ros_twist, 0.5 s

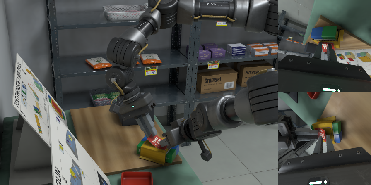R 516 -242 82, -37 38 -85, 59 -61 -53, 12. L 479 -200 66, 19 -72 -67, 96 26 0, 18. Base. Camera 919 713 699, -32 -85 -42, -94 35 2

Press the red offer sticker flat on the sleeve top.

right_twist: {linear: {x: 0.031, y: -0.092, z: 0.155}, angular: {x: -0.12, y: -0.13, z: 0.00}}
right_gripper: {position: 0.050}
left_twist: {linear: {x: 0.008, y: -0.011, z: 0.016}, angular: {x: 0.00, y: 0.00, z: 0.00}}
left_gripper: {position: 0.018}
cmd_vel: {linear: {x: 0.000, y: 0.000}, angular: {z: 0.000}}
